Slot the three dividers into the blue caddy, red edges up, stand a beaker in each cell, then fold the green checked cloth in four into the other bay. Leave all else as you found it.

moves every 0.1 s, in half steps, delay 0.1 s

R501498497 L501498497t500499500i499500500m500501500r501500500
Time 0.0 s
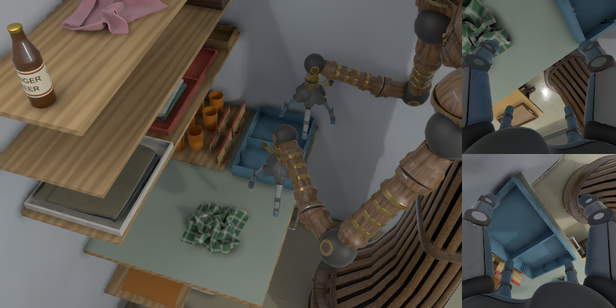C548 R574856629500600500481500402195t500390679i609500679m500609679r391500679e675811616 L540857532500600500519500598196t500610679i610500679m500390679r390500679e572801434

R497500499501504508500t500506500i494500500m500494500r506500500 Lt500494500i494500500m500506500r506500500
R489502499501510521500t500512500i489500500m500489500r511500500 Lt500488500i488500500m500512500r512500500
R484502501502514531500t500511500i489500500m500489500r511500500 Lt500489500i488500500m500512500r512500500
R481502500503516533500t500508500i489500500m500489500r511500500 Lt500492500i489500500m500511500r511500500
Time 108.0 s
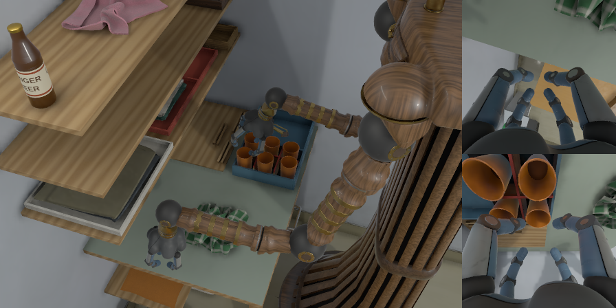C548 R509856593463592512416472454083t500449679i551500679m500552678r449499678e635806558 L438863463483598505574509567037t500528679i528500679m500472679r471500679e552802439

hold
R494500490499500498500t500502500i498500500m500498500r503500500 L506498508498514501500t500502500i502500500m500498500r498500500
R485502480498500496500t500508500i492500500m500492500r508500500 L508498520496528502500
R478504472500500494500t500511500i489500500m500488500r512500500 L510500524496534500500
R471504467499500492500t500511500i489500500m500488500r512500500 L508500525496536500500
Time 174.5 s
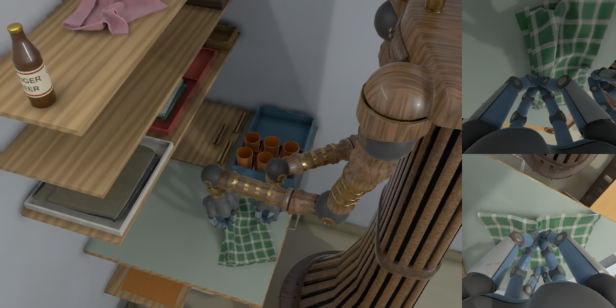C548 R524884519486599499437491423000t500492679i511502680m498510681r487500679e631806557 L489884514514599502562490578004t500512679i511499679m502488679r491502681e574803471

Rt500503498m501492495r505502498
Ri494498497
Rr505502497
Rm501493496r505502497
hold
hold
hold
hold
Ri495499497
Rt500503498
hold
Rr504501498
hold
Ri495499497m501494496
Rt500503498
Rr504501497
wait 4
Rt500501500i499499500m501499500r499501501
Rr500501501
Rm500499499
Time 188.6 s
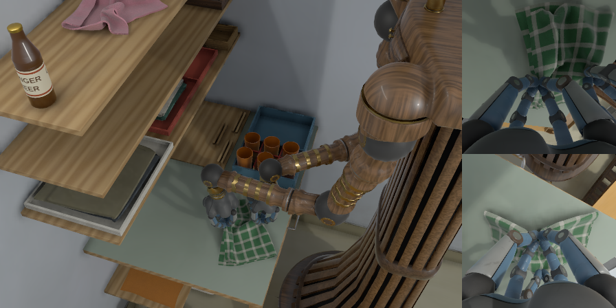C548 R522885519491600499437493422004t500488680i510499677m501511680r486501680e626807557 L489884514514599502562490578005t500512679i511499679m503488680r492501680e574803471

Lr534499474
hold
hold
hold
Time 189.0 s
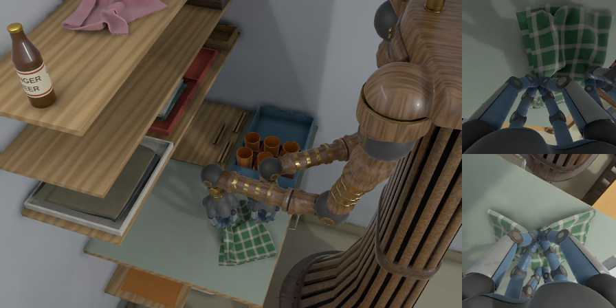C548 R522884519491600499437494422004t500488680i510499677m501511680r486501680e625807557 L489884514514599502562490578005t500512679i511498679m503487680r492501680e574803471

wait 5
R501474497 L502474499
R501446497 L502446499
R499432498500498500500 L501432497
R497428499501496502500 L498428494501496502500
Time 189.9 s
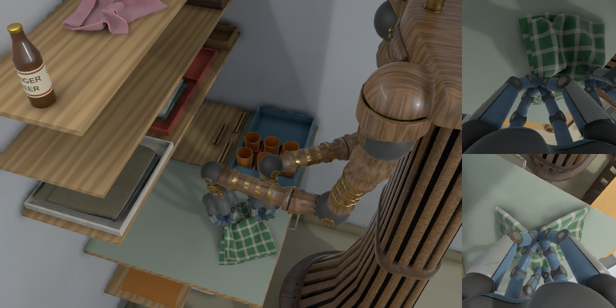C548 R522880519491600499437493422004t500488680i510499677m501511680r486501680e626807557 L488880514514599502562490578005t500512679i511498679m503487680r492501680e574803470

R492430501504490505500 L490430491504490505500
R484438504506486510500 L482436488507486506500
R478444505508480514500 L472442484508482510500
R474448504510476518500 L467448479510476513500
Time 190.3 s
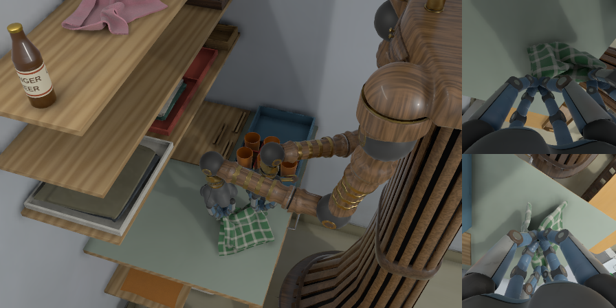C548 R519863520486599500443492418004t500488680i510499677m501511680r486501680e625807557 L486863512510599506557490581005t500512679i511498679m503487680r492501680e575804468

R472450505510476520500 L467452479511474515500
R474452506510478518500 L468454481510476513500e504502490
R483462505508482514500 L476462484507482512500e503502497
R488474503506488510500 L485474491506488508500e503502497
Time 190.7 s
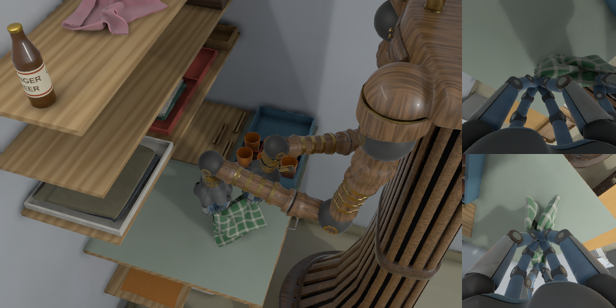C548 R513852521473596504460492409004t500488680i510499677m501511680r486501680e626807557 L478852508498599514543488590005t500512679i511499679m503487680r492501680e575805464

R494486502504494505500 L493488494e499500498
R498494501
hold
L502498499
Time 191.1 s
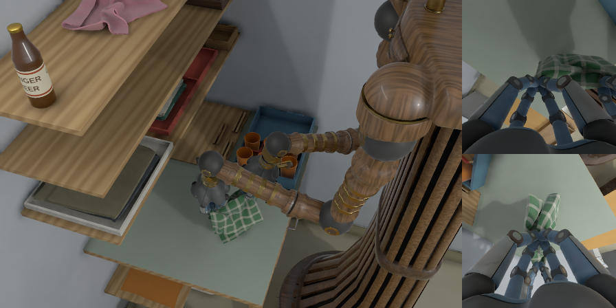C548 R510849522469595505466493406003t500488680i510499677m501511680r486501680e626807557 L475849507494598516538487592005t500512679i511499679m503487680r492501680e576805463

hold
hold
hold
hold
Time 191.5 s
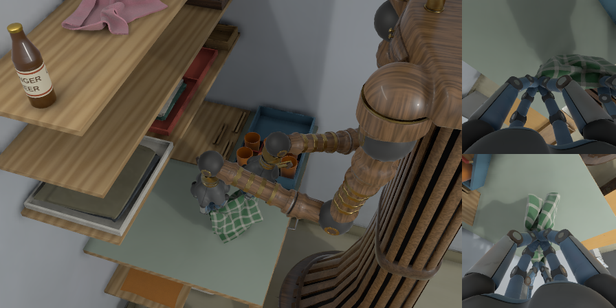C548 R510849522469595505466493406003t500488680i510499677m501511680r486501680e626807557 L475849507494599516538488592005t500512679i511499679m503487680r492501680e576805463

hold
hold
hold
hold
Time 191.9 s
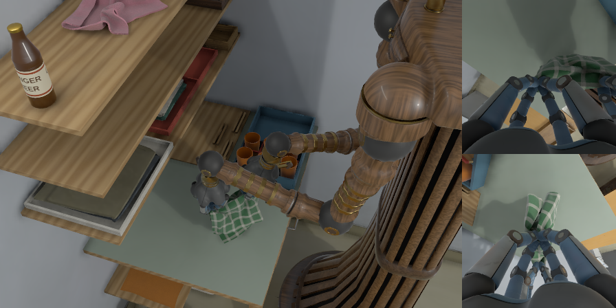C548 R510849522469595505466493406003t500488680i510499677m501511680r486501680e626807557 L475849507494599516538488592005t500512679i511499679m503487680r492501680e575805463

hold
hold
hold
hold
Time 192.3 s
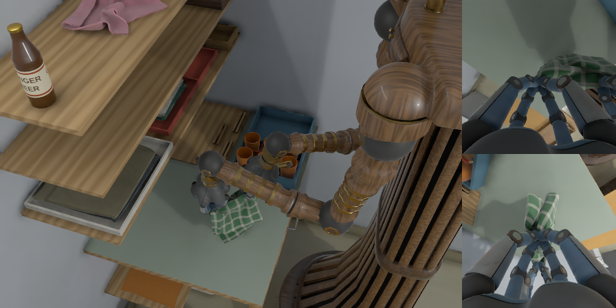C548 R510849522469595505466493406003t500488680i510499677m501511680r486501680e626807557 L475849507494599516538488592005t500512679i511499679m503487680r492501680e576805463

hold
hold
hold
hold
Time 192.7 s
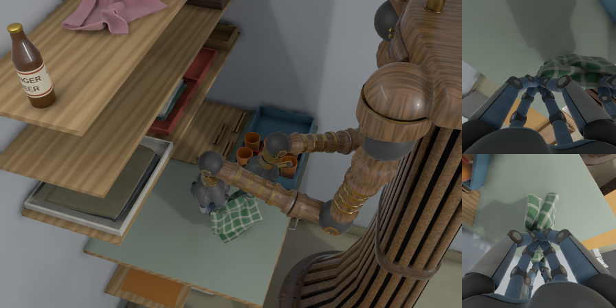C548 R510849522469595505466493406003t500488680i510499677m501511680r486501680e626807557 L475849507494599516538488592005t500512679i511499679m503487680r492501680e576805463

hold
hold
hold
hold
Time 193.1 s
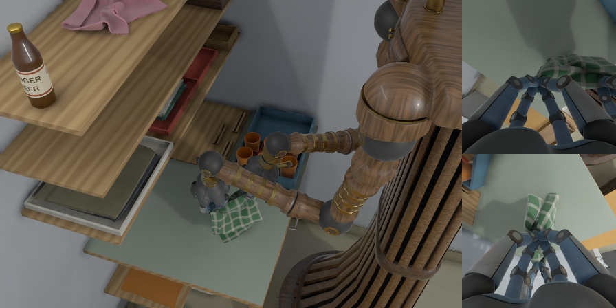C548 R510849522469595505466493406003t500488680i510499677m501511680r486501680e626807557 L475849507494599516538488592005t500512679i511499679m503487680r492501680e576805463

hold
hold
hold
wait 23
R497486503502492504500 L506508500508496492500
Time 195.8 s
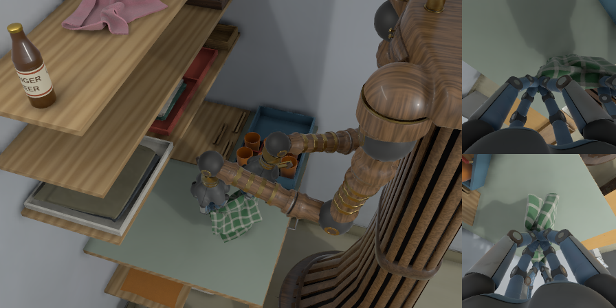C548 R510849522469595505466493406003t500488680i510499677m501511680r486501680e626807557 L475849507494599516538488592005t500512679i511499679m503487680r492501680e576805463

R492472508504486505500 L511520500515490485500
R489466511506484504500 L514526498519488479500
R488464512509482505500 L515528500523488477500
R488462512509480505500 L517530504525488477500
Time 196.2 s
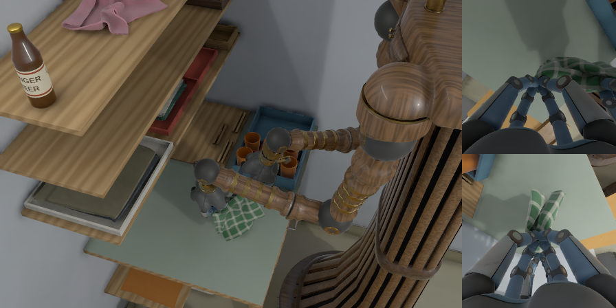C548 R509844523466594504474495404003t500488680i510499677m501511680r486501680e625807558 L477853507503597525531475592005t500512679i511499679m503487680r492501680e575804464

R488466512509480505500 L523530508525488477500
R488470512507480506500 L531530517526490479500
R488476512507480506500 L537530528526490480500e509504490
R488478514507480506500 L543530536529490481500e514504486
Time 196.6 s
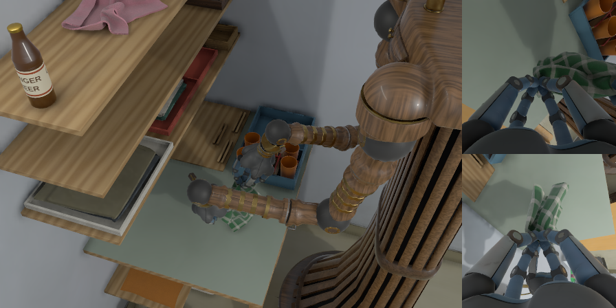C548 R505837526462592504490500401003t500489680i510499677m501511680r486501680e624807558 L482859510516589544517454587005t500512679i511498679m503487680r492501680e574804464

R488480514507480506500 L544530538527490482500e515504479
R491484510504484505500 L536526530524492484500
R492488508504488505500 L529518523519494488500
L516510513
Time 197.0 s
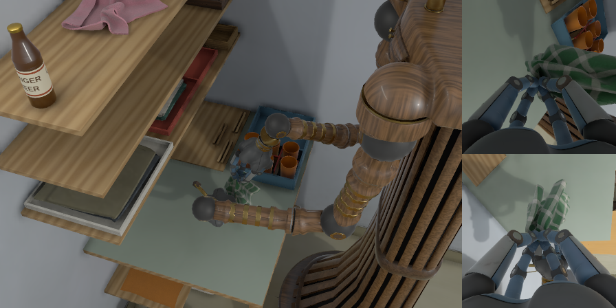C548 R502833528458591502504505400003t500489680i510499677m501511680r486501680e624807558 L491865518524576561503437577005t500512679i511498679m503487680r492501680e577805460

L508502503
hold
L504498498500500500500
hold
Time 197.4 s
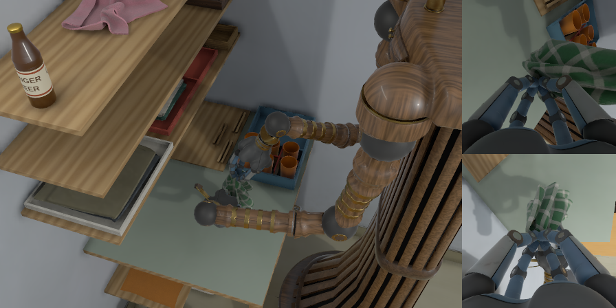C548 R501832529457590502506506400003t500489680i510499677m501511680r486501680e624807558 L492867520524572564500433575005t500512679i511498679m503487680r492501680e578806459

hold
hold
hold
hold
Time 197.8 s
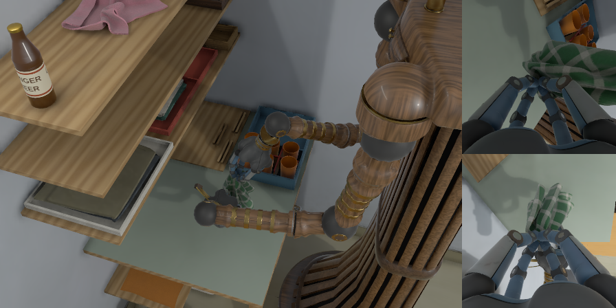C548 R501832529456590502506506400003t500489680i510499677m501511680r486501680e624807558 L493867520525572565500433575005t500512679i511498679m503487680r492501680e578806459

hold
hold
hold
hold
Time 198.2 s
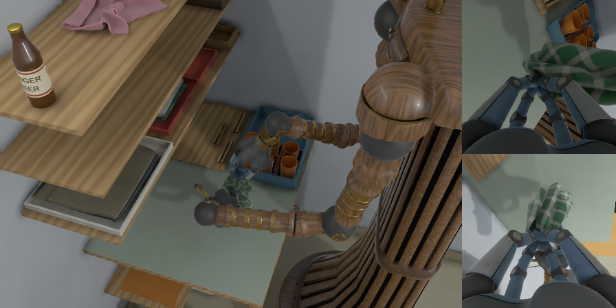C548 R501832529456590502506506400003t500489680i510499677m501511680r486501680e624807558 L493867520525572564500433575005t500512679i511498679m503487680r492501680e578806459

hold
hold
hold
hold
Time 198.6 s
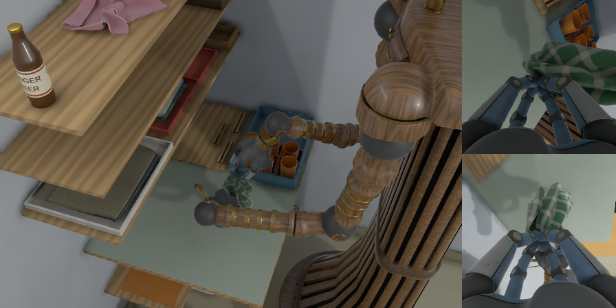C548 R501832529456590502506506400003t500489680i510499677m501511680r486501680e624807558 L493867520525572564500433575005t500512679i511498679m503487680r492501680e578806459

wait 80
Lt500482487i473502480m497530478r528499479
Lt500502497i495502493m497508490r506499491
Lt500519500i524502503m497486497r479499498
Lt500525501i523501501m497477501r470499500
Lt500523502i528501502m498470502r468498502
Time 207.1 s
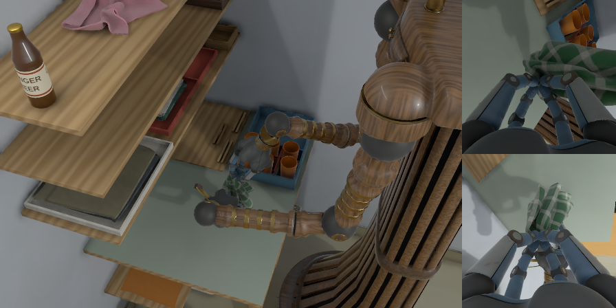C548 R501832529456590502506506400003t500489680i510499677m501511680r486501680e624807558 L493867520525572564500433575020t500522677i520500678m501483676r484501676e578806459

Lt500513501i515500500m500481502r481499502
Lt500505500i507500500m500492500r493500500
Lt500501500r499500500
L504498498
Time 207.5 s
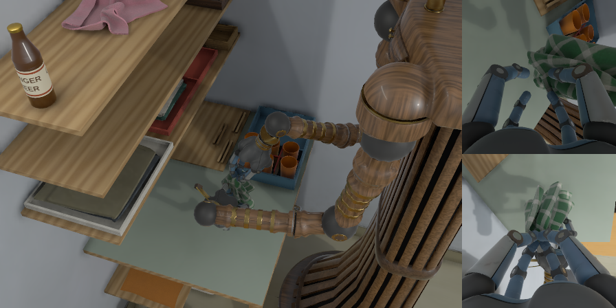C548 R501832529456590502506506400003t500489680i510499677m501511680r486501680e624807558 L493867520525572564500433575061t500540679i540500679m500460679r460500679e578806459

R502498499 L503496497
L502496495
L502494495
R502496499 L499490487501500497500
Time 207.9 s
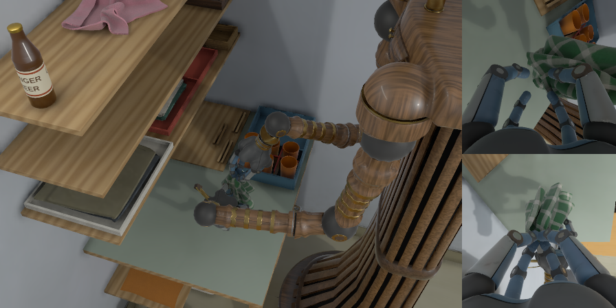C548 R501832529456590502506506400003t500489680i510499677m501511680r486501680e624807558 L492866519525572564500433575061t500540679i540500679m500460679r460500679e578806459

R502494499 L494484474505500496500
R502494499 L487482464506500493500
R502492499 L484480461505500491500
R502492499 L481476460505500491500
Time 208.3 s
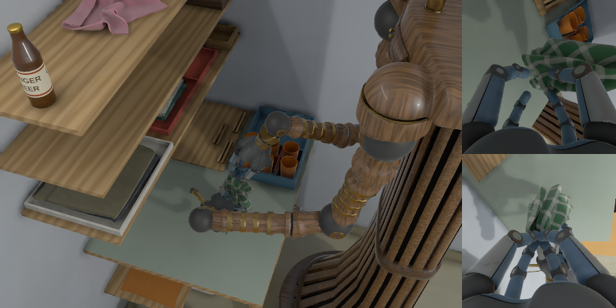C548 R501831529457590503506506400003t500489680i510499677m501511680r486501680e623807558 L490863513527569567498431572061t500540679i540500679m500460679r460500679e575805461

R503492501 L481476460506500493500
R503494501 L485480463504500494500
R502494499 L487482469504502494500
R502494499 L487484473502502495500e470498491
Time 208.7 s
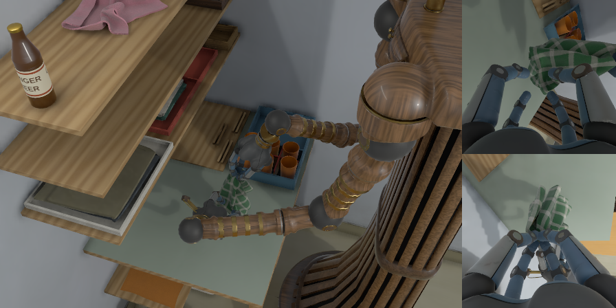C548 R501830529456590502506506400003t500489680i510499677m501511680r486501680e623807558 L486858505531565570494428570061t500540679i540500679m500460679r460500679e568803466

L490486476502500495500e479504461
R503496501 L493490479503500497500e487504458
L495490483504500498500e487502464
L496490484503500497500e487502469
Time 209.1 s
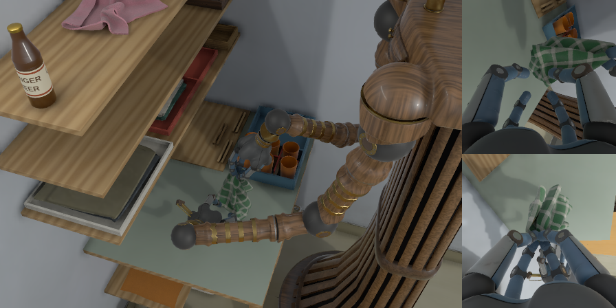C548 R501829529456590502506506400003t500489680i510499677m501511680r486501680e623807558 L483855500534562571492427568061t500540679i540500679m500460679r460500679e563803461

R502498499 L496492486e487502475
Le493500488
R503498501
L503498501
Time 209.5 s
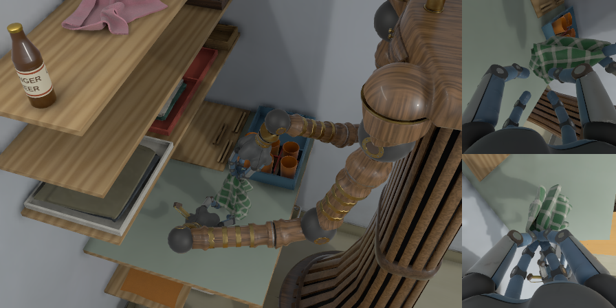C548 R501829529456590503506506400003t500489680i510499677m501511680r486501680e622807558 L482854497535561571491427568061t500540679i540500679m500460679r460500679e562804455

hold
hold
hold
hold
hold
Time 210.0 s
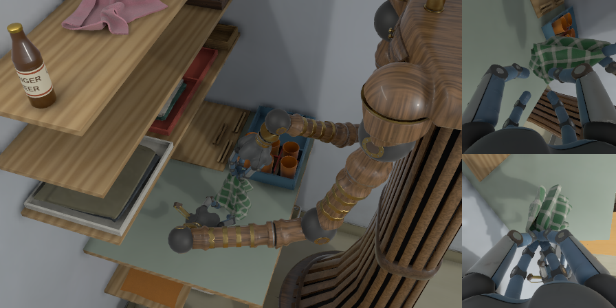C548 R501829529456590503506506400003t500489680i510499677m501511680r486501680e622807558 L482854497534561571491427567061t500540679i540500679m500460679r460500679e562804455

hold
L503498503
hold
L503498501
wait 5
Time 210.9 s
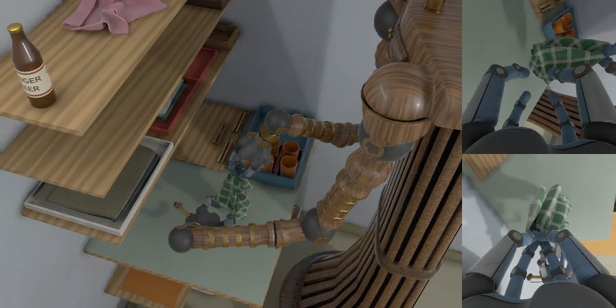C548 R501829529456590503506506400003t500489680i510499677m501511680r486501680e622807558 L482854498534561571491427567061t500540679i540500679m500460679r460500679e562804455

hold
Re498492501 L502500499e494492502
Re501484502 Le494484502
Re505478502 Le494476502
Re507474501 L503500501e493472503
R502500499e509468501 L503500501500500500500e493468503
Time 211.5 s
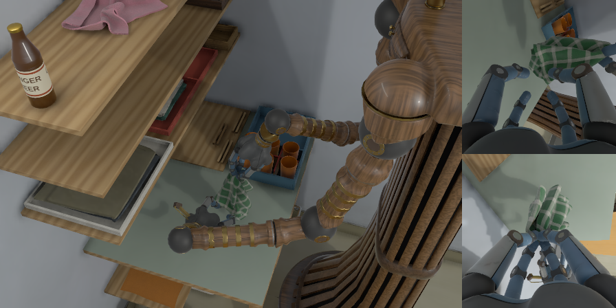C548 R501829529457590503506506400003t500489680i510499677m501511680r486501680e623804558 L482854498535561571491427567061t500540679i540500679m500460679r460500679e561801455

Re511464500 Le493464503
Re512460502 Le491460504
Re512458502 Le491458504
Re510458502 Le491456504
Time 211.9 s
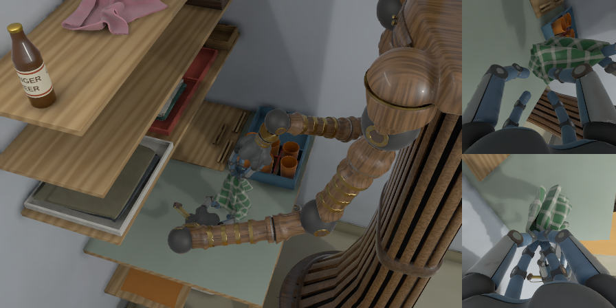C548 R501829529457590503506506400003t500489680i510499677m501511680r486501680e626796559 L482854498535561571491426567061t500540679i540500679m500460679r460500679e560793456

Re509458501 Le489456505
R504498500500498500500e509458501 Le487456505
Re507458501 Le486456504
R503498501e505460502 Le486456504
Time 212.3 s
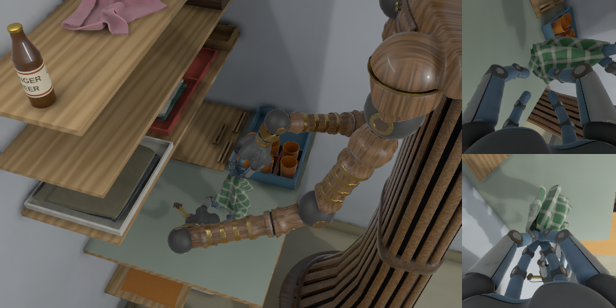C548 R501829529457590503506506400003t500489680i510499677m501511680r486501680e629787559 L482855498535561572491426567061t500540679i540500679m500460679r460500679e558783456

Re504464500 Le486460504
Re504470500 L502496499e489468505
Re502476499 Le489474505
Re500482500 L503496501e491478504
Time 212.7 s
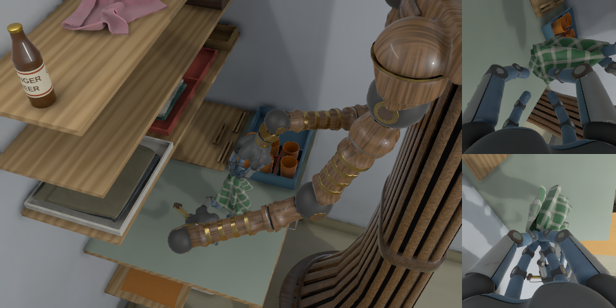C548 R501829529457590502507506400003t500489680i510499677m501511680r486501680e630779559 L482854498535561572491426567061t500540679i540500679m500460679r460500679e555775457

R503496501 Le492486501
hold
hold
hold
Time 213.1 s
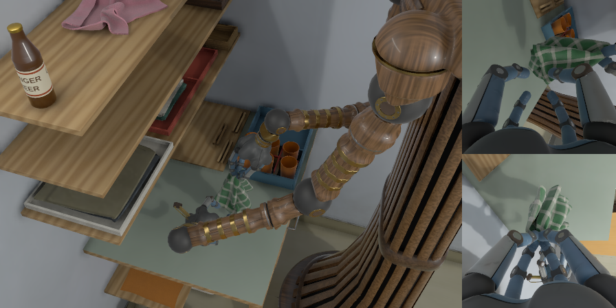C548 R501829529457590502507506400003t500489680i510499677m501511680r486501680e630776559 L482854498535561571491427567061t500540679i540500679m500460679r460500679e554772457

hold
R502498499494510500500
R502498499487524501500
R503498501483538501500
R503498501477548501500
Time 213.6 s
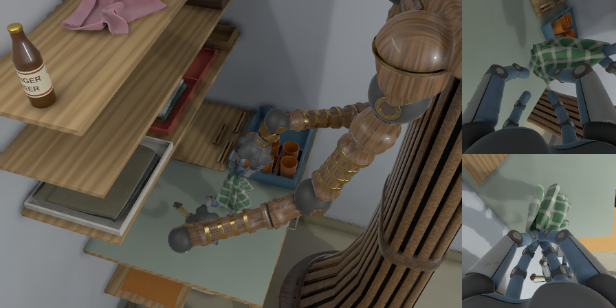C548 R501829529457590502498501400003t500489680i510499677m501511680r486501680e630777559 L482854498535561571491427567061t500540679i540500679m500460679r460500679e554772457

R503498501470560501500
R503498501467570503500
R504498498464576502500
R503498501462580503500
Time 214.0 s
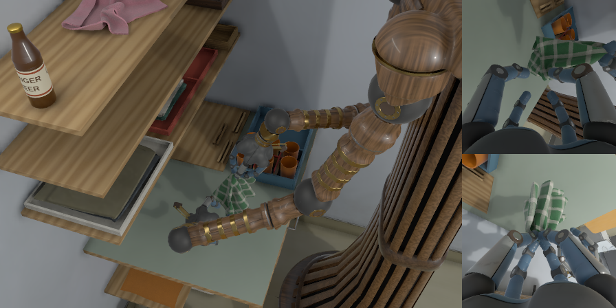C548 R501829529457590502455480413003t500489680i509499677m502511680r486501680e631776558 L482854498535561571491427567061t500540679i540500679m500460679r460500679e554772457

R503498501462580503500
R502500499461580501500
R503500501460582502500
R503498501460582503500
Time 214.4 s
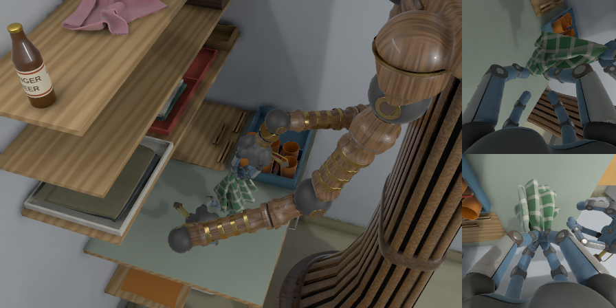C548 R501829529457590502416461464003t500489680i509499676m502511680r486502680e631776556 L482854498535561571491427567061t500540679i540500679m500460679r460500679e554772457

R503498501462580503500
R504498498461580501500
R504498498460580502500
R503498501460580503500
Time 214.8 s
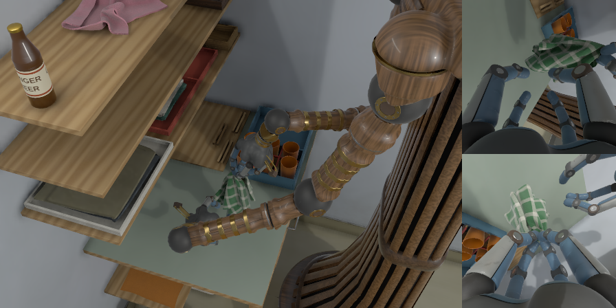C548 R501829529457590502415459532002t500489680i509499676m502511680r486502680e632776553 L482854498535561571491427567061t500540679i540500679m500460679r460500679e554772457

R503498501462578503500
R503498501466574501500
R503498501468568502500
R502498499473560503500
